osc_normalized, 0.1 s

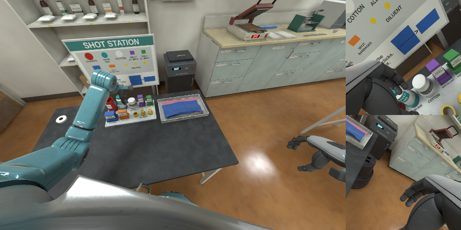R 357 -377 203, 0 0 -100, 100 -1 0, 62, tips 15 8 124, 21 86 125, 4 85 125. L 536 394 152, 0 0 -100, -87 -49 0, 45, tips 15 -17 124, 21 -76 125, 4 -77 125. Base. Camera 125 17 609, 61 14 -78, 22 -98 0

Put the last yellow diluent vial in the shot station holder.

[0.000, 0.000, 0.000, 0.000, 0.000, 0.000, -0.31, 0.000, 0.000, 0.000, 0.000, 0.000, 0.000, 0.000, 0.000, 0.000, 0.000, 0.000, 0.000, 0.000, 0.000, 0.000, 0.07, 0.000, 0.000, 0.000, 0.000, 0.000, 0.000, 0.000, 0.000, 0.000, -0.007, 0.023, 0.000]
